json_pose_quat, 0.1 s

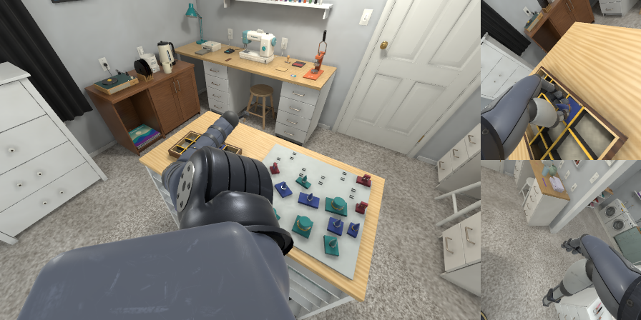R 496 -113 1293, 0 0 -100, 100 0 0, 96, tips 15 -12 123, 21 106 124, 4 106 125, -13 107 122, -28 104 102. L 100 798 922, 0 1 -100, 50 -87 -2, 8, tips 15 -36 124, 24 -58 125, 6 -61 125, -10 -43 56, -22 -42 50. Base. Head 79 46. Camera 65 79 1541, 13 68 -72, 98 -19 0
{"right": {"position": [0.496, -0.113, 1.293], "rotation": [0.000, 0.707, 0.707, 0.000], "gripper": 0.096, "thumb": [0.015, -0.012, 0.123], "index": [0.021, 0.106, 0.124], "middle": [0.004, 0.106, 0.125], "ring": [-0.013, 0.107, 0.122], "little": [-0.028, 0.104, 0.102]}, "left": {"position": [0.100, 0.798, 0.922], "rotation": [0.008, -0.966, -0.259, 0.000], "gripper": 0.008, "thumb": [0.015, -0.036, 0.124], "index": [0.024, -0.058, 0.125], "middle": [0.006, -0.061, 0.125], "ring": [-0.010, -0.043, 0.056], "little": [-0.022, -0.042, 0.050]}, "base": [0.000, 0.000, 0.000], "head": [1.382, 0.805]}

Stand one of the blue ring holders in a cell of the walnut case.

{"left": {"position": [0.101, 0.799, 0.917], "gripper": 0.000, "thumb": [0.017, -0.048, 0.120], "index": [0.023, -0.052, 0.123], "middle": [0.006, -0.054, 0.122], "little": [-0.021, -0.041, 0.051]}, "head": [1.381, 0.806]}
